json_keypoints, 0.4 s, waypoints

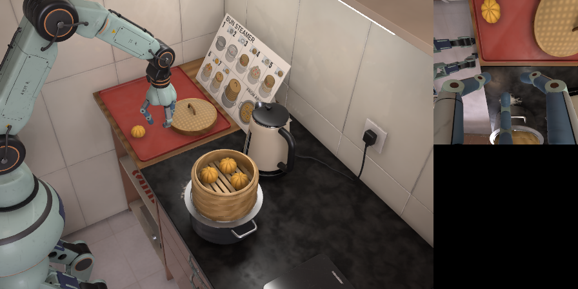R 460 42 159, -5 -2 -100, 85 -52 -3, 47, tips 0 -38 147, 32 19 147, -16 9 143. Base. Camera 38 -1018 1159, 36 61 -70, 86 -51 0
{"arm": {"points": [466.2, 44.0, 279.0, 431.8, 59.2, 160.3, 488.6, 24.3, 158.1], "thumb": [0.0, -37.9, 146.7], "index": [32.4, 18.6, 146.7], "middle": [-16.4, 9.3, 143.1]}, "base": [0.0, 0.0, 0.000]}

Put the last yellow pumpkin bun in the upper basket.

{"arm": {"points": [440.8, 193.1, 211.1, 404.2, 196.8, 92.1, 469.1, 181.1, 90.4], "thumb": [0.0, -37.1, 146.0], "index": [32.6, 18.7, 146.8], "middle": [-16.3, 9.2, 143.2]}, "base": [-0.1, -0.1, 0.000]}
